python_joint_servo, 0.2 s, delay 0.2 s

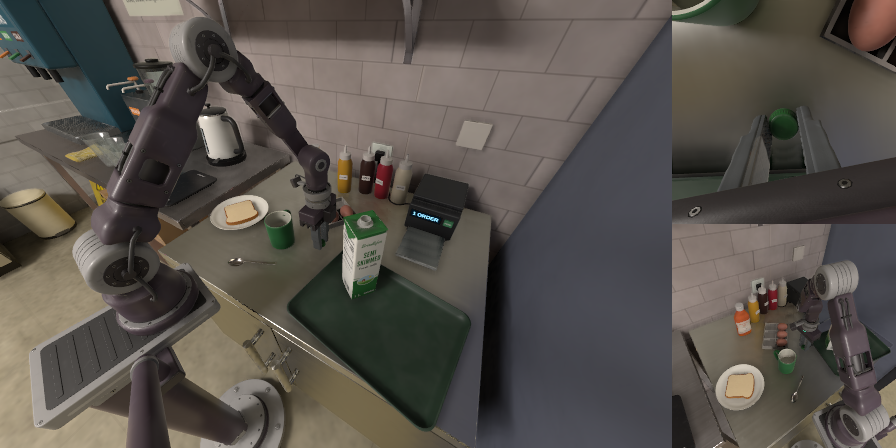R joints -4 40 -8 110 10 31 65, 484 -60 912, 1 0 -100, 97 24 0, 26. Camera 172 -404 1394, 55 50 -67, 67 -74 0
arm.servo_j([-0.064, 0.693, -0.147, 1.919, 0.179, 0.535, 1.127])
arm.gripper.move(0.026)

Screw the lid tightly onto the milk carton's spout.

arm.servo_j([0.106, 0.524, 0.042, 1.892, -0.026, 0.723, 0.574])
arm.gripper.move(0.000)
